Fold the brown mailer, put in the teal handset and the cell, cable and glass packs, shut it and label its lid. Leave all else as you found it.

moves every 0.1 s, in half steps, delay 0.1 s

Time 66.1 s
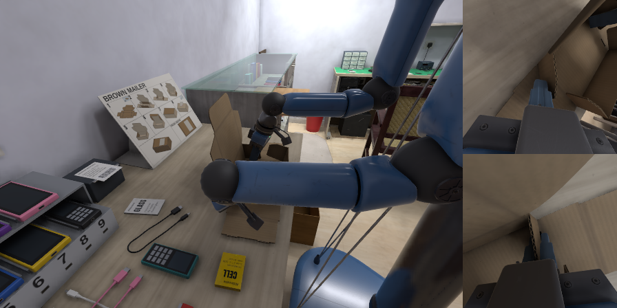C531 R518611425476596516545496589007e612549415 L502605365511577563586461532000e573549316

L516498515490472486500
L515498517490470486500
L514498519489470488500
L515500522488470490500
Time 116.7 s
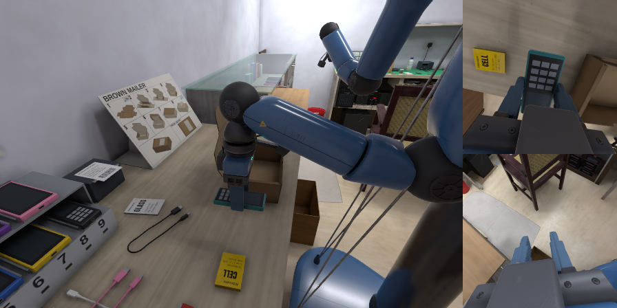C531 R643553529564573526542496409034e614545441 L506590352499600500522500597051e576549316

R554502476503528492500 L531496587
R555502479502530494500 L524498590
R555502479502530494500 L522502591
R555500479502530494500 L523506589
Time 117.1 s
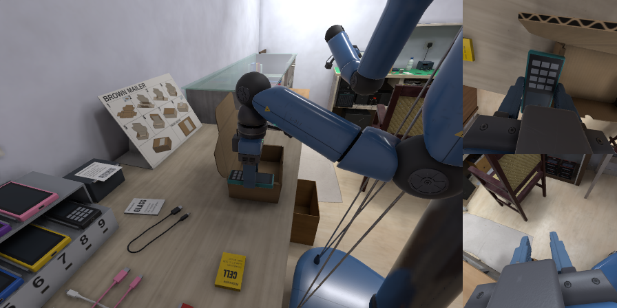C531 R654553524571569514523496403034e615545442 L512589368499600500522500598051e573549318

R553500478502528494500 L523522582
R553500475502528494500 L520546571
R553500475503530492500 L515558550
R550502475503530492500 L505550525
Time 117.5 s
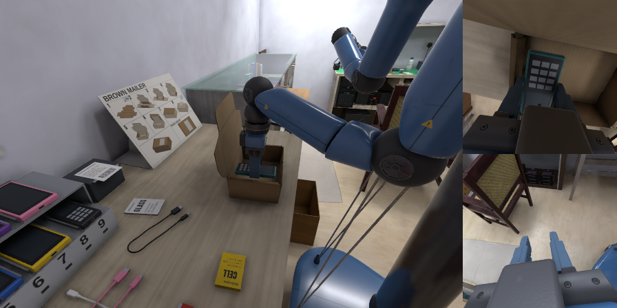C531 R666554519575566498500497400034e618544444 L516597385499600500522500598051e569548324

R551504474502528494500 L498542506
R555506471502528494500 L497540501
R544506476502522494500 L498540499
L498536499
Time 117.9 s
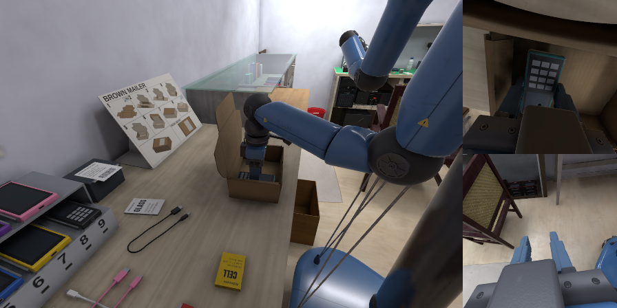C531 R678555512577562481477499403034e622543447 L516608387499600501522500598051e568548325

R503500499500502500500 L499528497
hold
L500502500
hold
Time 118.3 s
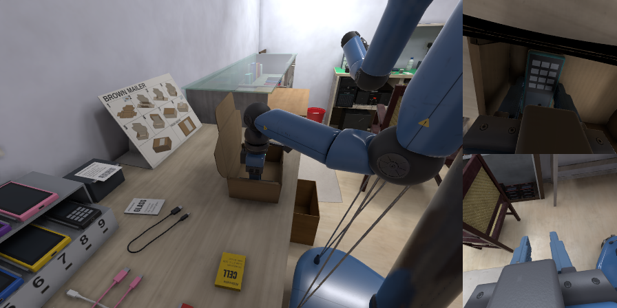C531 R678555512576562481476499403034e622543448 L516611386499600501522499598051e568548325

hold
L500500500500500500514
L500500500500500500511
hold
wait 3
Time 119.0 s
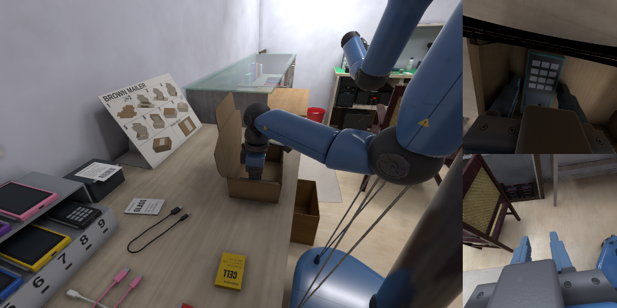C531 R678555512576562481476499403034e622543448 L516611386499600501522499598065e568548325

hold
hold
L500482500
L501450498
L501428496502500501500
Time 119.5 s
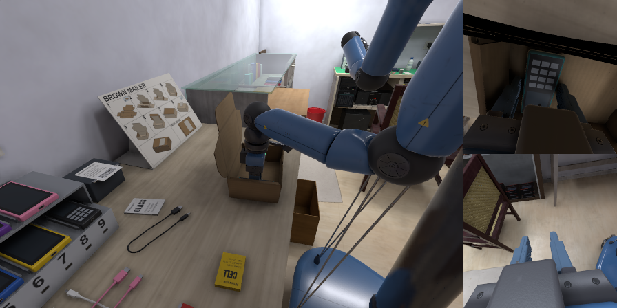C531 R678555512576562481476499403034e622543448 L516610387499600501522499598062e568548325

L499422490501500503500
L497430479499500504500
L494446465499500504500
L493464450499500504500
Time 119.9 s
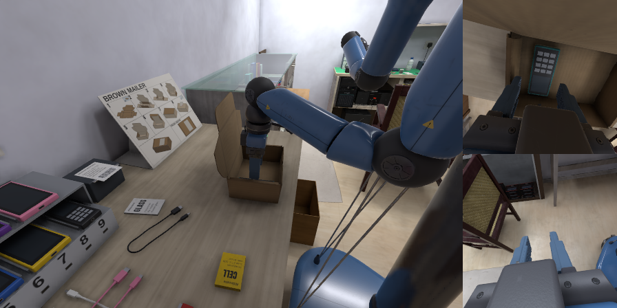C531 R678555512576562481476499403034e622543448 L516592383496600502522499597062e570548323

L490478436498500503500
L486486426497502505500
L483490424497502505500
L484490422497502505500
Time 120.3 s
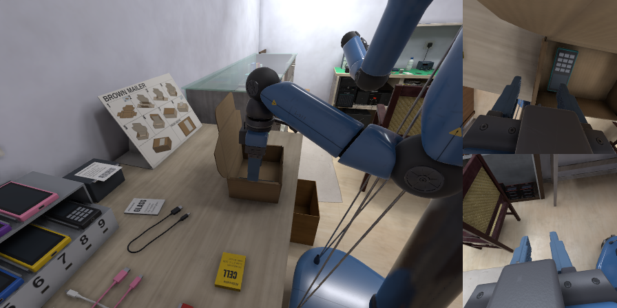C531 R678555512576562481476499403034e622543448 L513587369493600501523501597062e576549316

L485488421497502505500
L487488422
L486488424498502503500
L484488422495504504500
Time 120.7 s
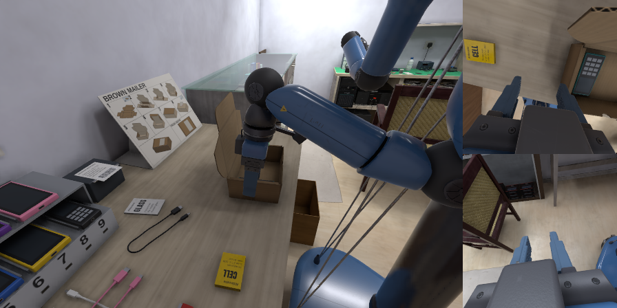C531 R678555512576562481476499403034e622543448 L510585353491600500524502597062e581549313

L482490421495504504500
L480492422495502504500
L478494421495502504500
L479494419496504502500
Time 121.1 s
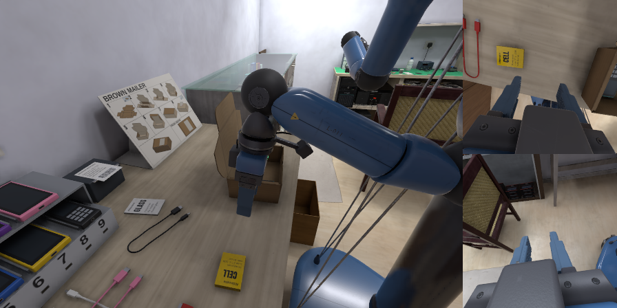C531 R678555512576562481476499403034e622543448 L506583336488599498526505596062e585548312

L480494417496504502500
L484496437496502502500
L493498471
hold
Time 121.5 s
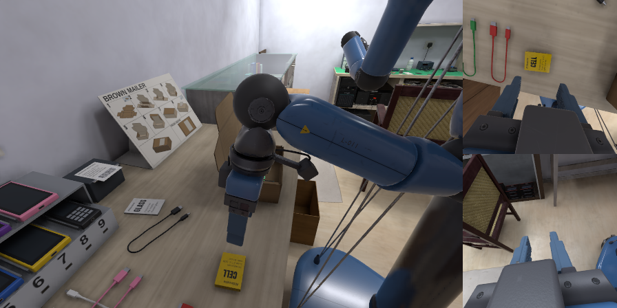C531 R678555512576562481476499403034e622543448 L502582319486599496529508596062e586548314

L500500500
hold
L500504500498508499508
L494512501498522499500
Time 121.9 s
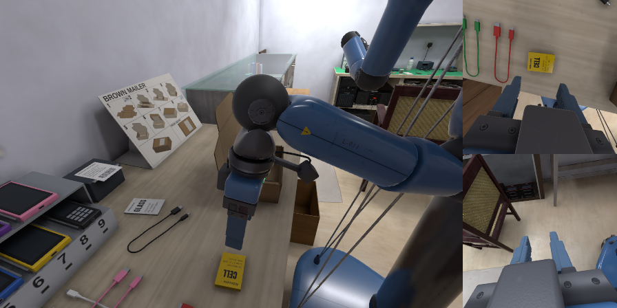C531 R678555512576562481476499403034e622543448 L502582319486599496529508595062e586548314

L493518500499532497500
L494518501499534497500
L496518502499534497500
L497518501498534496500
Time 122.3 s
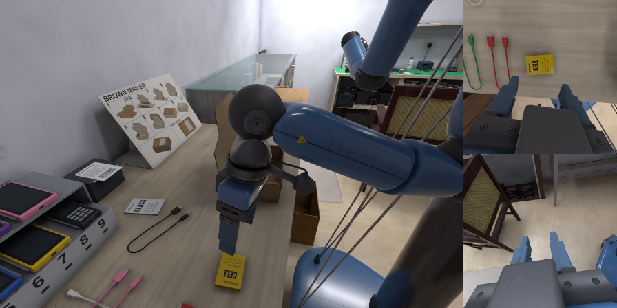C531 R678555512576562481476499403034e622543448 L501585319487599498548508587070e585548315

L497518501498534496500
L497518501499534497500
L498516499499534497500
L497516498498534496500
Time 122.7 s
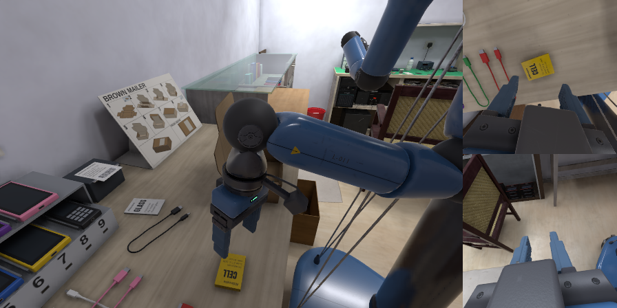C531 R678555512576562481476499403034e622543448 L500590319490599500572507569070e584548315

L497516498498534496500
L497516498499534497500
L497518498499534497500
L498520496498534496500
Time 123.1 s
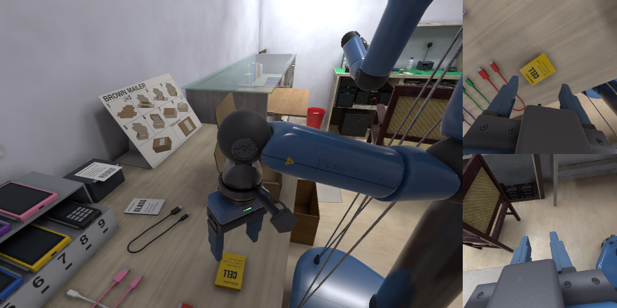C531 R678555512576562481476499403034e622543448 L500593318492600501586506550070e583548315

L496520495498534496500
L497518498499534497500
L497516501499534497500
L497516498498534496500
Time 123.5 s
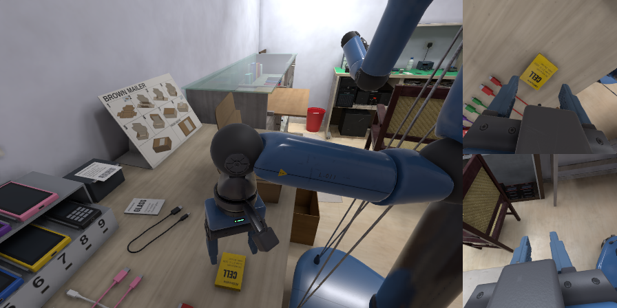C531 R678555512576562481476499403034e622543448 L499598318496600502598504522070e580549315

L497518498498534496500
L497518501499534497500
L497518501499534497500
L497518501498534496500
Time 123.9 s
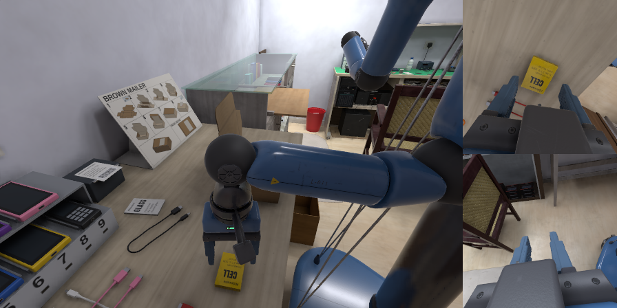C531 R678555512576562481476499403034e622543448 L498602317499600501600501498070e579549315

L500524500499526497500
L502536501
L502538501500502500500
L499532502
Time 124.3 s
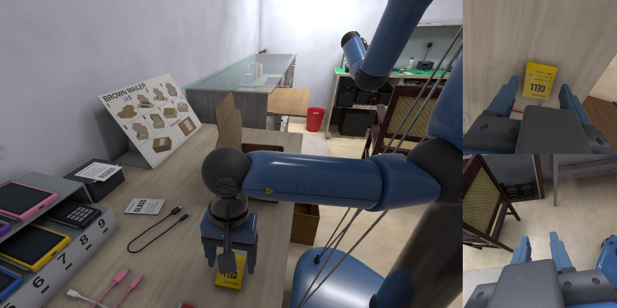C531 R678555512576562481476499403034e622543448 L498608317501600501598499480070e578549315

L499520502
hold
hold
hold
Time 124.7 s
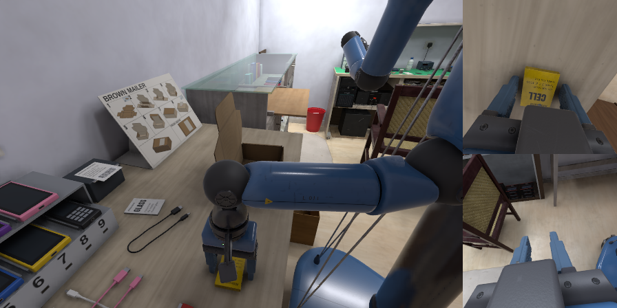C531 R678555512576562481476499403034e622543448 L498612318501600501598499480070e577549315

L500498500500500500476
hold
L498498499
hold
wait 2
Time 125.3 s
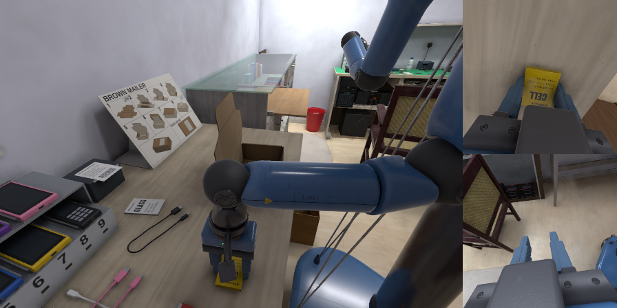C531 R678555512576562481476499403034e622543448 L498612318501600501598499480051e577549315

hold
L500500500500500500495
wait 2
L503470507500496500500
L506444513500490500500
L511442524500480500500
L515452532501472498500
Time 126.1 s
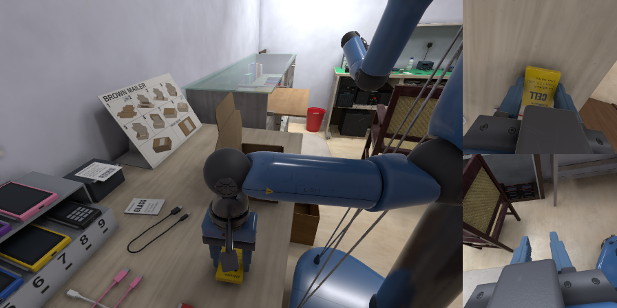C531 R678555512576562481476499403034e622543448 L498606319500600501599500484051e578549315

L516458537501468498500
L516462542500464500500
L516472544500464500500
L517480547501464498500
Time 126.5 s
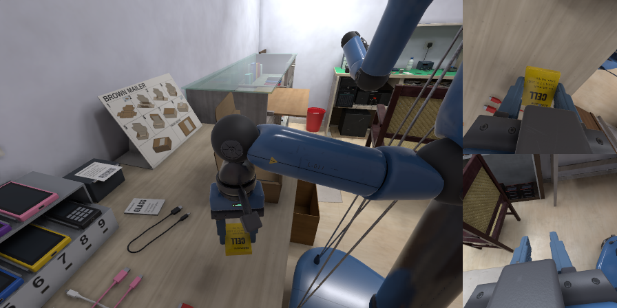C531 R678555512576562481476499403034e622543448 L502595329500600500599500512051e580549315

L516486549501464498500
L513488549500464500500
L512488547500464500500
L514488545503464499500
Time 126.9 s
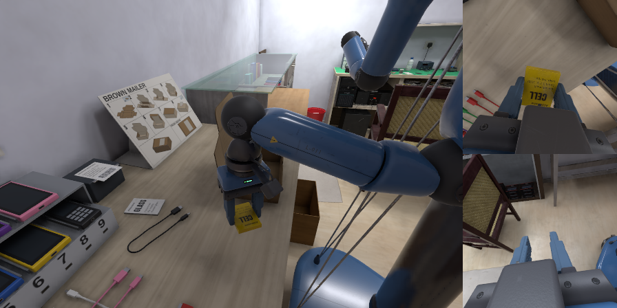C531 R678555512576562481476499403034e622543448 L505593338500600500594500535051e580549314

L515488546503464499500
L514490548500464500500
L515492550500464500500
L514496552501464498500
